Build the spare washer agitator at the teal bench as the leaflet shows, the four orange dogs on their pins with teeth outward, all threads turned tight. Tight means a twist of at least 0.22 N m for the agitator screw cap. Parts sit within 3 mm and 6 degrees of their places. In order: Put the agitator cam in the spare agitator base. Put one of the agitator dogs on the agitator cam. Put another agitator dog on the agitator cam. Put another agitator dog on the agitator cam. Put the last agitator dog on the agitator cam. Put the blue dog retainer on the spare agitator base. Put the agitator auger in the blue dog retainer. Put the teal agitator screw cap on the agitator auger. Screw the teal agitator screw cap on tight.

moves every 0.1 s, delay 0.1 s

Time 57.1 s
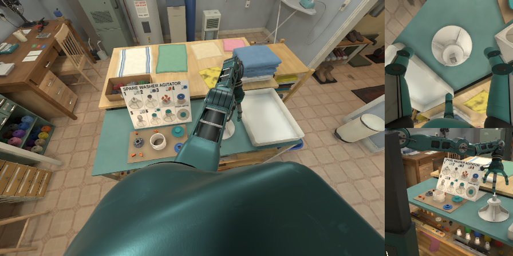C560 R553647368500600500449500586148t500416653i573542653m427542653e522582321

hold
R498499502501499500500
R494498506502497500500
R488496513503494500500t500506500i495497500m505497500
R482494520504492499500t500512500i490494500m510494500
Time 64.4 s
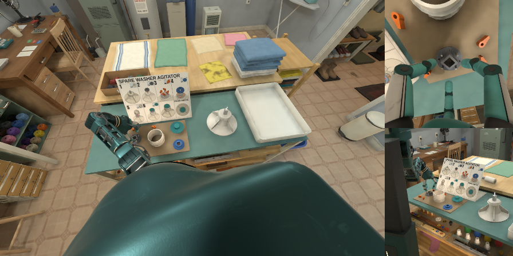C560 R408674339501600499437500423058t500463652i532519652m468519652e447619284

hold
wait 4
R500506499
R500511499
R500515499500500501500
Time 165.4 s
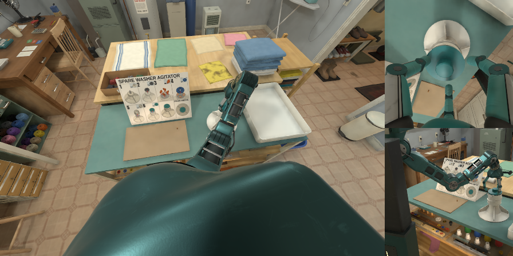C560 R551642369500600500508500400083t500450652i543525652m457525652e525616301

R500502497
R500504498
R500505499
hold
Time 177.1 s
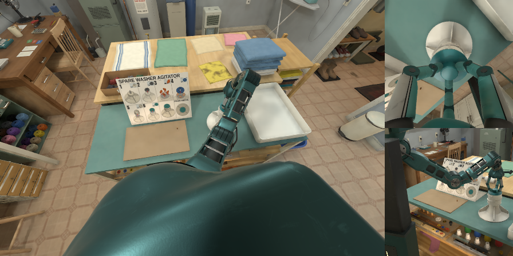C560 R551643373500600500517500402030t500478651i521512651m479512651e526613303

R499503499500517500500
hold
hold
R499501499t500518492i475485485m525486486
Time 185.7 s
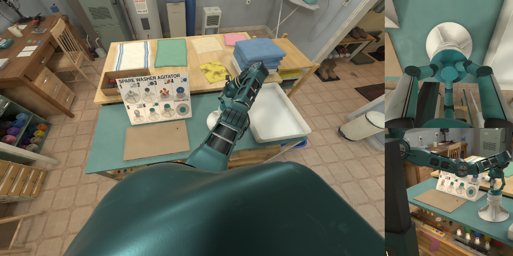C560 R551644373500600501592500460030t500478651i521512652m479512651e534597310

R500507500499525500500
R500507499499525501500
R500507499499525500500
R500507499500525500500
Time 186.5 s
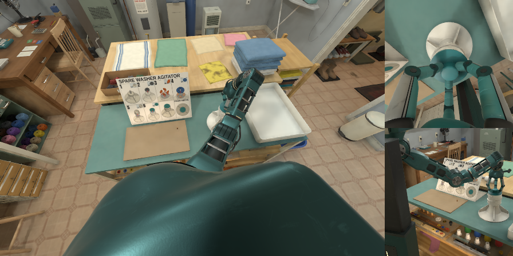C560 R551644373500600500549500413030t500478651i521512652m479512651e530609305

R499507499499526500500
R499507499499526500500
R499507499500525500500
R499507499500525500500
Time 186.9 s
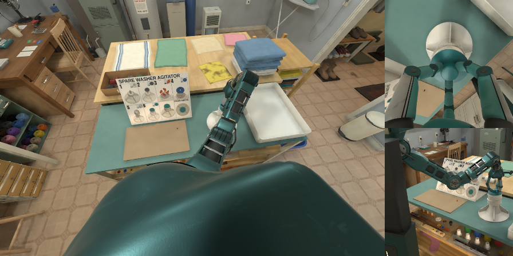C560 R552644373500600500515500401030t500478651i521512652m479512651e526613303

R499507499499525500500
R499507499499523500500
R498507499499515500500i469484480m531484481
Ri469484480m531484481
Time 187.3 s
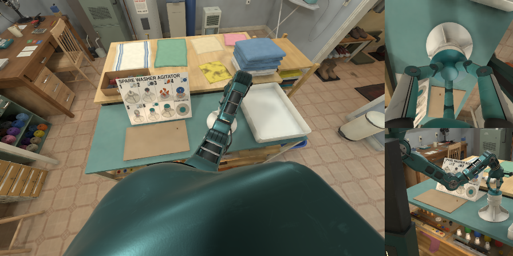C560 R552644373501600501481501402030t500478651i521512652m479512651e522616302

Ri469484480m531484481
Ri469484480m531484481
R498506499t500518491i476487486m524487487
R498502499499501501500t500506498i491495497m509495497
R498498499t500499500i500500501m500500501
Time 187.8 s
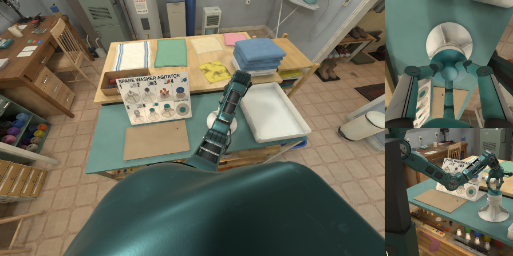C560 R551643373500600500480500402031t500478652i521512652m479512652e522616302

R498497499t500499500i501500500m499501500
R498498499500497500500t500499499i501501499m499501499
R499499499500482500500t500499499i501501499m498501499
R499499499500466500500t500497499i502501499m497502499
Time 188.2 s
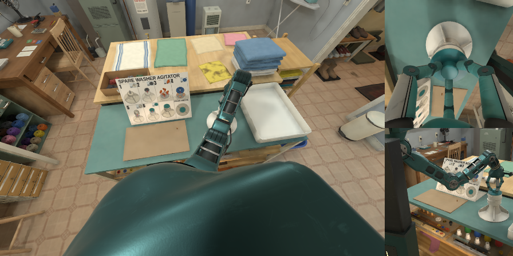C560 R551643372500600499489499401036t500475652i524514652m477513652e523615302

R500499500500458500500m498501500
R501500500500456500500t500498500
R501501500500456501500t500500501
R500500500501456501500t500499501
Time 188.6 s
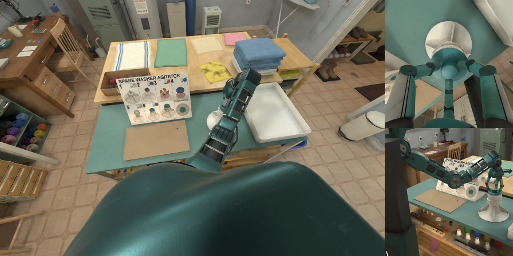C560 R551643372501600499542499409040t500472651i525514652m475514651e527611303

R500500500501456501500t500498501i501500501m499500501
R501500500500456500500
R500500500500456500500
R500500501500459500500t500503500i498499500m502499500
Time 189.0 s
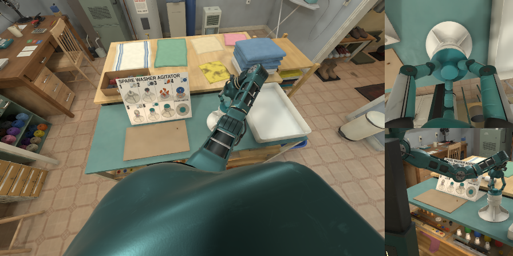C560 R551643372500600500588500452043t500471652i526515652m474515652e533601308

R499500501500474500500t500505500i496497500m504498500
R499499500500490500500
Rt500505500i496498500m504498500
Rt500505500i498499500m499500500
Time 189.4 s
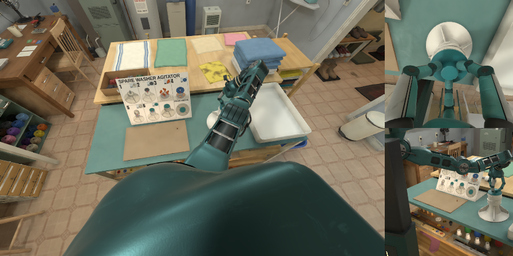C560 R551643372500600500598500481035t500475652i523513653m477513653e535591312

Rt500505498i493496497m507496497
Rt500514494i480489490m519489491
Rt500521489i472484483m528484484
hold
R500504500i473484483m527485484
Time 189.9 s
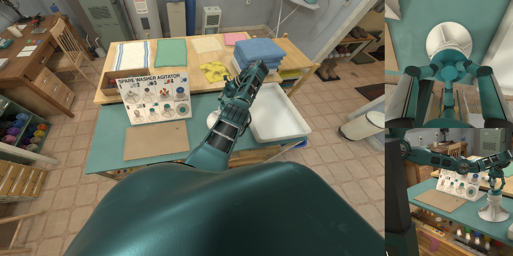C560 R551643372500600500598500481031t500478652i521512652m479512652e535591312

R501508500t500520489i472484483m527484483
R501508499t500521489i471484482m529483482
Rt500522488i470483481m530483481
R501508500
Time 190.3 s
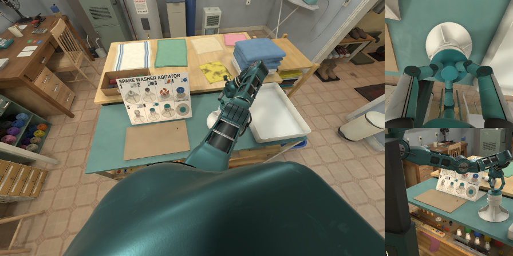C560 R551644373501600501598500481030t500478651i521512652m479512651e535590313

hold
hold
R500508500499510500500
R500508500499519501500
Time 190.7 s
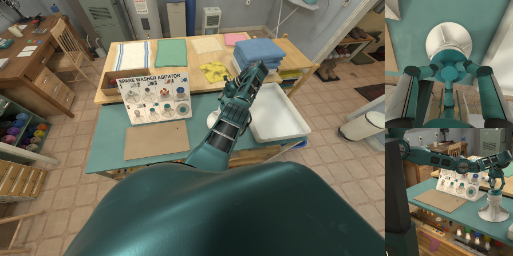C560 R551644373501600501598500480030t500478651i521512652m479512651e535590313

R500508500500524501500
R500508500500525500500
R500508499499526500500
R500508499499526501500
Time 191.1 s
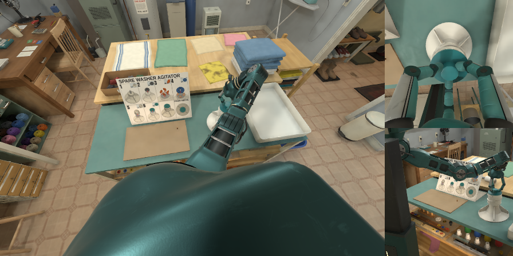C560 R551644373501600501586500449030t500478651i521512652m479512651e533599310

R500508499499525501500
R500507499500525500500
R500507499500525500500
R500508499499526501500
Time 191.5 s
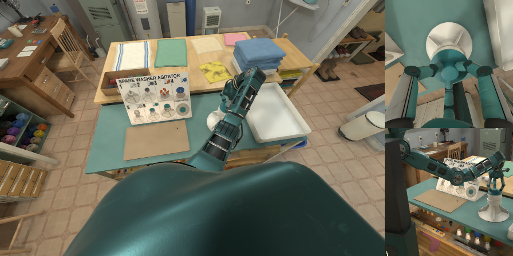C560 R551644373501600501563500423030t500478651i521512652m479512651e531606306

R500508499499526501500
R500507499499525500500
R499507499499520500500
R499507499499514500500
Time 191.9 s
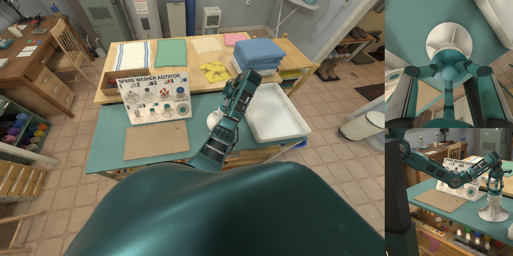C560 R551644373500600500534500406030t500478651i521512651m479512651e528611304

R500501501500497500500
hold
hold
hold
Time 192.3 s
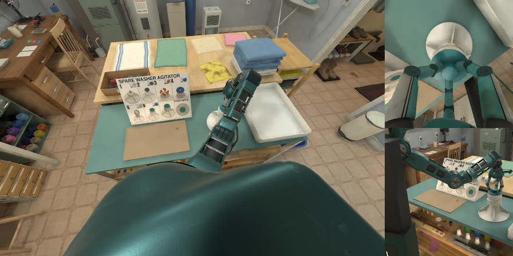C560 R551643373500600500535500406030t500478651i521512652m479512651e528611303

hold
Rt500516493i478488488m522488489
R500501501t500505498i493496497m507496497
Rt500499500i501500500m500500501
R500501501t500499500m499500500
Rt500498500i501501500m499501500
Rt500498500i501501500m499501500
Rt500493500i505503500m495503500
Rt500487501i511506500m489507500
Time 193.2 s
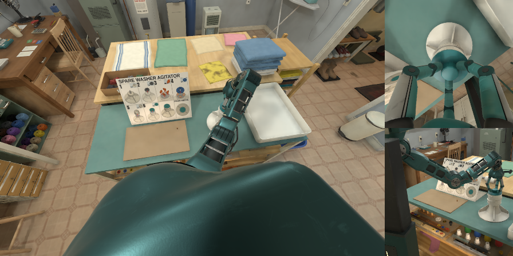C560 R551643373500600500535500406036t500476652i523513652m476514652e527611303

Rt500487501m488507500
Rm493504500
Rm498501500
hold
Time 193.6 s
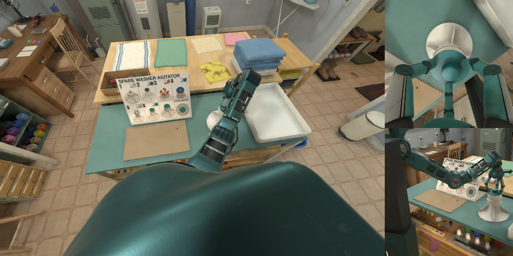C560 R551644373500600500535500406061t500462652i533519652m465520652e527612303

hold
R500498500
R500495500
R500491500
R499486499
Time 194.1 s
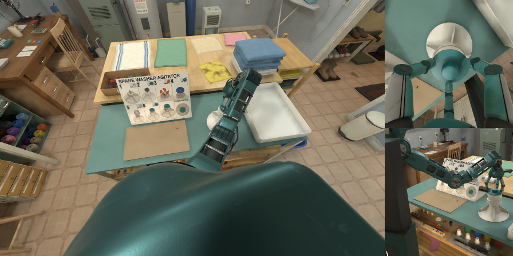C560 R551642373500600500535500406062t500461653i534520652m466520652e527611303

R494479497
R487474494500499500500
R476474488499498500500
R468477483499497501500
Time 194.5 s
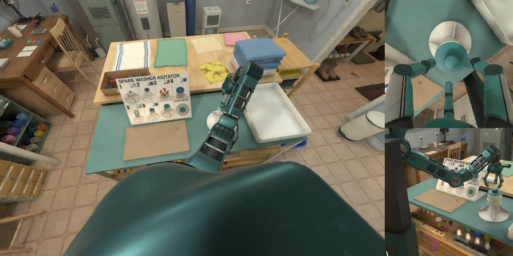C560 R546632370501600501536500407062t500461653i534520652m466520652e526610305

R467481482499497501500
R472484485500497500500
R481490490
R489494494499499500500
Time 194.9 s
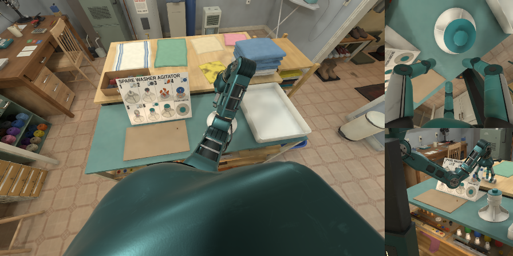C560 R536626365501600501539501408062t500461653i534520652m466520652e523613304

R495497497
hold
hold
hold
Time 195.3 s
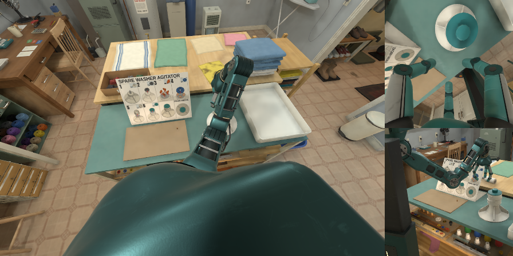C560 R533625364501600500540500408062t500461653i534520652m466520652e521614305

hold
hold
hold
hold
